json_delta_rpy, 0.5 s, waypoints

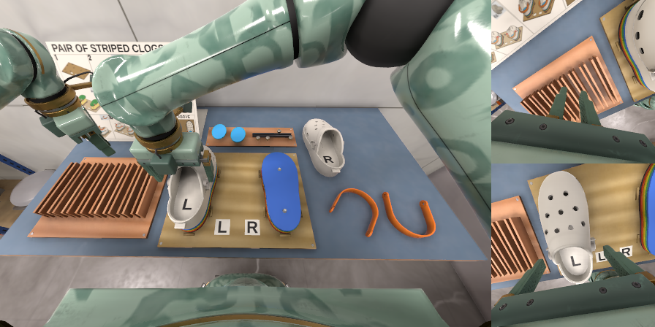R 375 143 126, -1 1 -100, 0 -100 -1, 110. L 455 360 135, 0 0 -100, -71 -71 0, 24. Base. Head 0 55. Camera 180 1 457, 57 0 -82, 0 -100 0

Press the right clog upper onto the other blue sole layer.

{"right": {"position": {"x": 41.5, "y": -91.8, "z": 29.7}, "rotation": {"roll": -0.1, "pitch": -0.4, "yaw": -0.3}}, "left": {"position": {"x": -0.1, "y": -0.2, "z": 0.1}, "rotation": {"roll": 0.0, "pitch": 0.1, "yaw": 0.1}, "grip": 0.59}, "base": {"forward": 0.1, "left": 0.0, "turn_left": 0.0}, "head": {"pan": 0.2, "tilt": 0.0}}
